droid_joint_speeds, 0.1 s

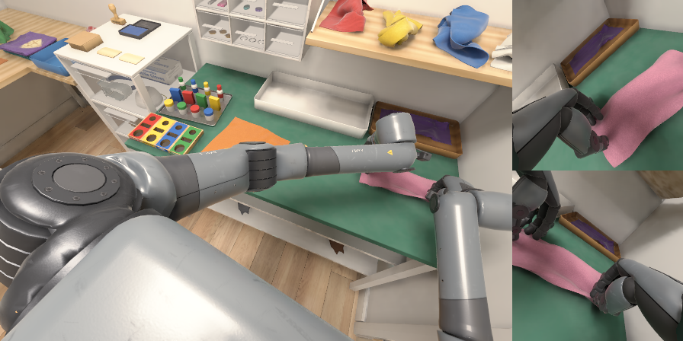R joints 12 19 -13 97 7 -62 21, 627 -252 32, 11 0 -99, 99 0 11, 0, tips 16 50 120, 24 54 124, 6 56 125, -13 49 121. L joints 55 3 -53 55 24 -73 60, 655 -65 28, -20 -2 -98, -98 -5 20, 29, tips 17 -24 123, 26 -70 125, 6 -70 125, -15 -70 121. Torso joints 588. Base. Camera 111 37 611, 48 29 -83, 52 -85 0

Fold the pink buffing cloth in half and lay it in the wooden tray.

[0.00, 0.00, 0.00, 0.00, 0.00, 0.00, 0.00, 1.00, 0.000, 0.000, 0.000, 0.000, 0.000, 0.000, 0.000, 0.000, 0.000, 0.000, 0.000, 0.000, -0.02, -0.01, -0.02, -0.06, -0.01, 0.07, -0.01, 0.70, 0.000, 0.000, 0.000, 0.000, 0.000, 0.000, 0.000, 0.000, 0.000, 0.000, 0.000, 0.000, 0.000, 0.000, 0.000, 0.00]
